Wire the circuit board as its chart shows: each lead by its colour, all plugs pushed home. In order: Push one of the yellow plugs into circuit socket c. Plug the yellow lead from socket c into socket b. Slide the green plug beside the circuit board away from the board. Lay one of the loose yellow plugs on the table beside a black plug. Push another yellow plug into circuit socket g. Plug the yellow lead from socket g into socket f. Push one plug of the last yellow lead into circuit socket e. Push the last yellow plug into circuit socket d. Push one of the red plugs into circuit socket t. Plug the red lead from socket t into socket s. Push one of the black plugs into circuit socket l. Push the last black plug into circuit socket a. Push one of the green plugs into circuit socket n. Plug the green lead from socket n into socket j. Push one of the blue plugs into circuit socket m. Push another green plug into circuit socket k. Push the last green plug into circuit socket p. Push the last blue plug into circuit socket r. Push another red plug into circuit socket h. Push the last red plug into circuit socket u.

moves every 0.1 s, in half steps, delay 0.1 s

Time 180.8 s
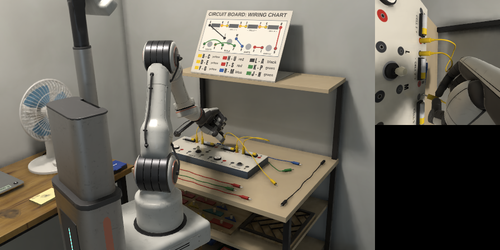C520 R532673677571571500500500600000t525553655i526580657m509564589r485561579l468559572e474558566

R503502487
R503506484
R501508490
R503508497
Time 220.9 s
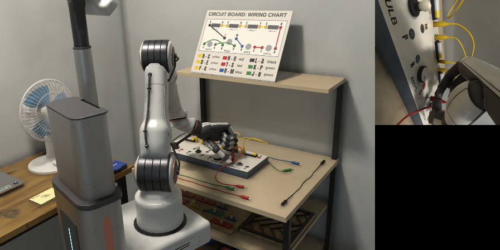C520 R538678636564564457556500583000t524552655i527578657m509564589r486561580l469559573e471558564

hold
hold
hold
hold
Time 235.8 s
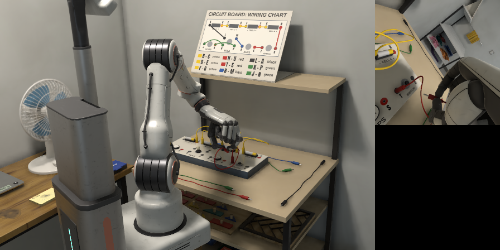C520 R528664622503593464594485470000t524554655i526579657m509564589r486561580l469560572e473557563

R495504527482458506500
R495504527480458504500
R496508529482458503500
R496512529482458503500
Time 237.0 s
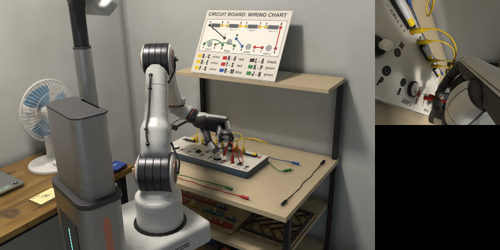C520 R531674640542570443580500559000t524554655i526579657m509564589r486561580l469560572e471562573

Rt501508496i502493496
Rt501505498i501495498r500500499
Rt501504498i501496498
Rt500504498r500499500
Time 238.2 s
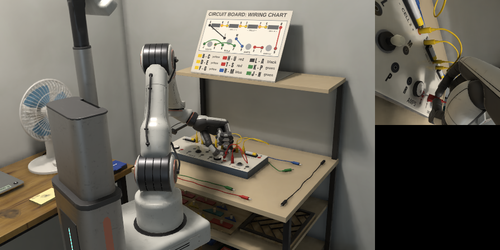C520 R531676639543571444580499560000t525554655i526579657m509564590r486561580l468559573e471562573

R511506494
R501500498
R492496503
R487494510
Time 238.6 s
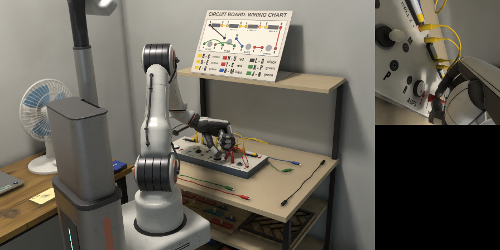C520 R532677639543571444580499560000t524554655i526579657m509564590r486561580l468559573e471562573

R488498511
R489500509
R491502508t501505498i501495498
R493502505
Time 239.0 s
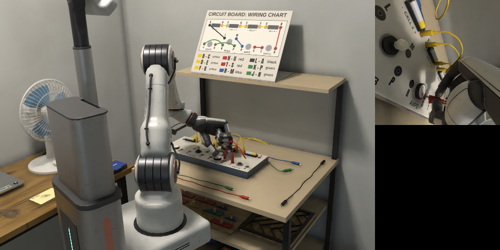C520 R529677641543571444580499560000t524553655i526580657m509564590r486561580l468559573e470563575

R499504502l501500500
Rt501504498
Rt501505498
R500500497t501506497i501494496m500500499r500500499
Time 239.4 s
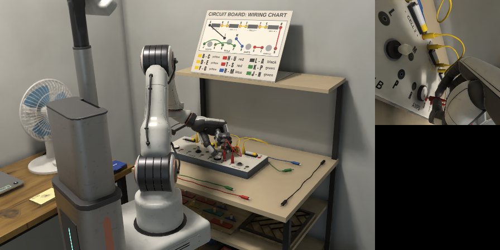C520 R529678642543571444580499560000t524553655i526580657m509564590r486561580l469559573e470563576

Rt501507497i501493496
Rt501508497i501492496
Rt502510496i502490495
R498502499t503516492i503484491m500499501r499500500
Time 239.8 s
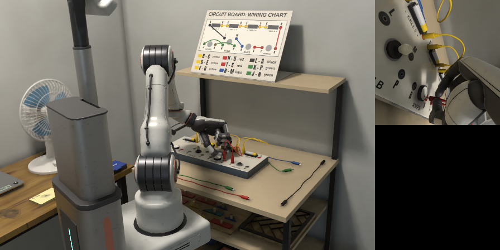C520 R529678642543571444580499560000t524554655i526580657m509564589r486561580l469559573e470563576

R498506499t504521489i504480488
hold
Rm500501499
Rt503517491i503483490m500500502r500500502l501500502
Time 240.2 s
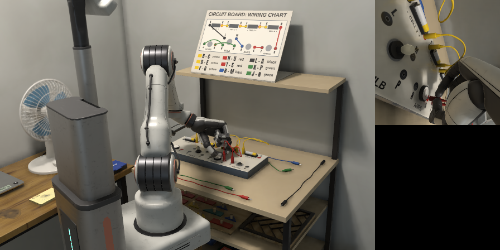C520 R529679642543571444580499560000t524554655i526580657m509563590r485561580l469559573e470563576

R500498497t502506496i502493495m500497506r501496505l501499502
R502492494505500494500t501497499i500502498m500496511r501495509l502496507
R506488490512500486500t501495500i500504499m499499511r500498510l501497509
R505488488513500482500t500495500i499505500m499501508r500500507
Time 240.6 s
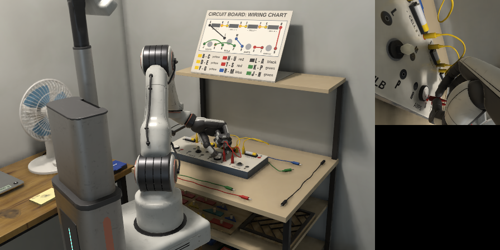C520 R529678641545571445580495560000t525553654i526581656m509560598r486556588l470556578e470563575

R501494493512500484500m500502505r500501505l500501504
R500498497506500490500t500499500i500500501m500501503r500500502l500500502
Ri500499500
Rt500501500
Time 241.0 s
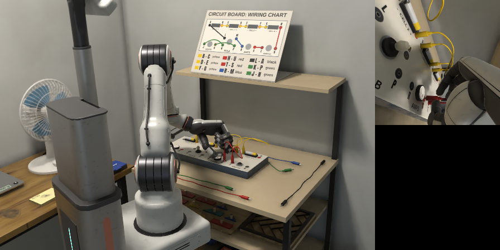C520 R530677641552570450579484559003t525549654i525585657m509561605r486557594l470555584e469562575

Rt500502500i500498499
Rt500505500i501495500
hold
Ri501495500
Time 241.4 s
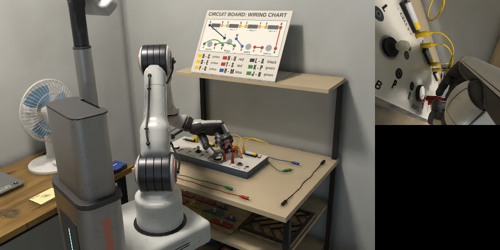C520 R530677641552570450579484559000t525552655i526582657m509562605r486557594l470555584e469563575

Rt500501499i500497498
Rt501509495i501490494m500500497r500501497l501501498
Rt502517491i503483490m500500495r500500496l501501496
Rt503520490i504481489r500500496
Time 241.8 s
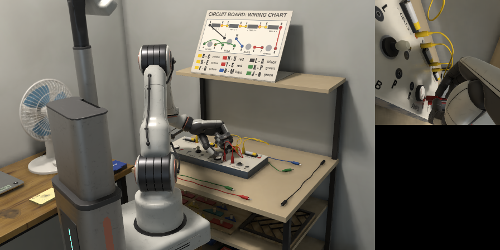C520 R530677641551570450579484559000t524553654i526579655m509562602r486557591l470556582e469563575

Rm500500495r500500496l501501496
R501502498m500500496r500500496l501501497
R501508498i504482490m500500496r500501496l501501497
R501512498t503521489m500500496r500501496l500501497
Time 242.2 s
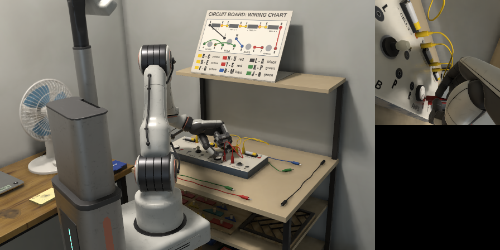C520 R530677641552570450579484559000t524553655i526578655m509562597r486557586l470557578e469563575

R500514497m500500496r500501496l500500497
R501516496m500500496r499501496l500501497
R501516496m500501496r499501496l500501497
R501516496
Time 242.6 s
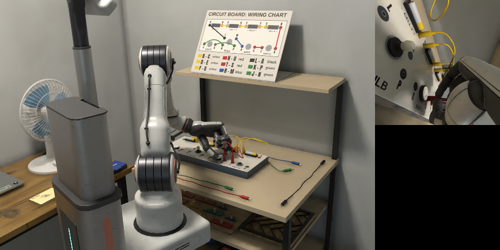C520 R530679641552570450579484559000t523553654i526579656m509562592r486559582l470559574e469563576

R502516494m500502498r500502498l500501498
R502516494
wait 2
R502506494t505519490i503482490r499501500l500500501
R502500494t504510495i502491495m500500503r500499502l501500503
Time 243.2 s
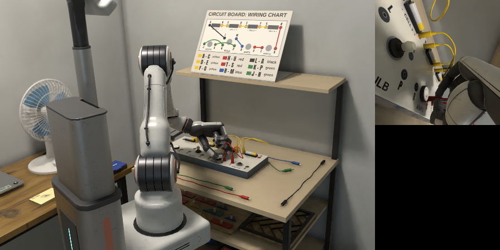C520 R530679641551570451579484559000t522554654i527579656m509564589r486560580l469560572e469563576

R502498494t502498499i499503499m500499508r500498508l502496506
R500496497t501492501i495508500m500497512r500497512l501496510
R496484502t501491501i497509501m500498511r500498510l500498505
R491472508t501493501i498507501m500498506r500499506l500499502
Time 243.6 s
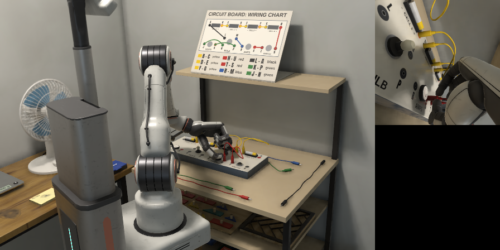C520 R529678641551570450579484559005t524547655i525586656m509561602r486557591l469556581e468563576

R484458513t500498500i499502501m500500503l500500503
R481452516m500501502l501500503
R488468511t500501500i500499500
Rl501500501
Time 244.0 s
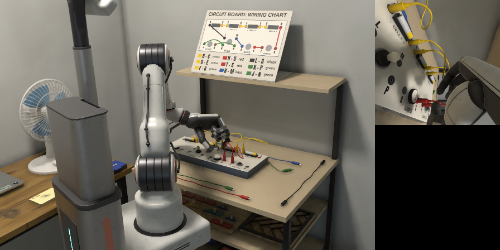C520 R526669644552570450579484559009t524545655i525588657m509562605r486557594l470556584e467561573

hold
Rl500500501
hold
Rt500501500i500498500
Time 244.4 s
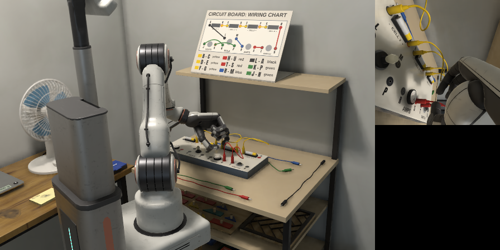C520 R526670644552570450579484559008t524545655i525588657m509562605r486557594l470556585e467561573

R505508494t500502499i500498499
R510518488t500501500i500499500
R513524485t500502499i500498499
R512522486t501505498i501494498m500500497r500501497l501500497
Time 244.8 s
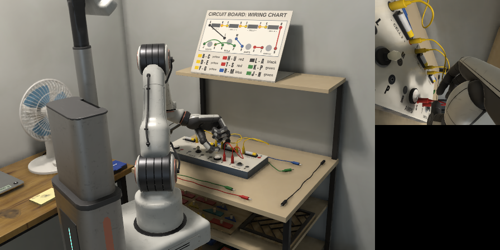C520 R528673642551570450579484559006t524547654i525587657m509562605r486557594l470556585e468562574

R510520488t500499500i500499500m499500500r500501500l501500500
R509516489t500502499i500497499m499500499r500500499l500500499
R507512492t500498501i500502501m500500502r500500502l500500502
Rl500500501
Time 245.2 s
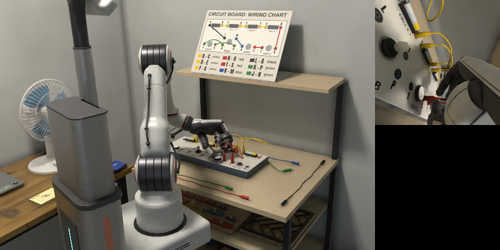C520 R530677641551570450579484559003t525549653i526584656m509562604r486557593l470556584e469563575

R500498497t500499501
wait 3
Rt500501500i500499500
Rt500502500
Rt500501500
Rt500501500i500499500
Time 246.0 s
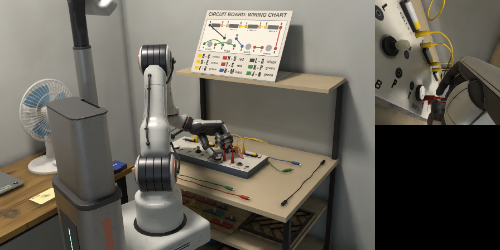C520 R530677640552570450579484559003t525549654i526585656m509562605r486557594l470556585e469563575

Rt500504499i500496499m500500497r500500497l500500497
Rt500506498i500494498m500499495r500500496l501500496
Rt499500500i500499500m500500501r500500501l500500501
Rt499502501i500497501
Rt500497501i500497501
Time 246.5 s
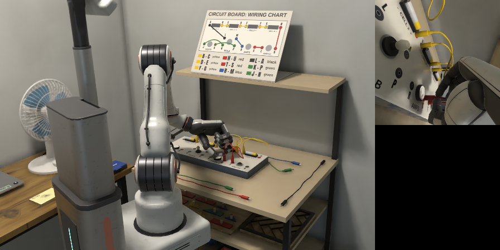C520 R530677640552570450579484559000t524552654i526581656m509561604r486557593l469555584e469563575

R500502500t500498501
R500508500i500495500
R500512497t501506498i501495498m499500499r500500499l501500499
R501512496t501511496i501493496m500500496r500500496l501500496
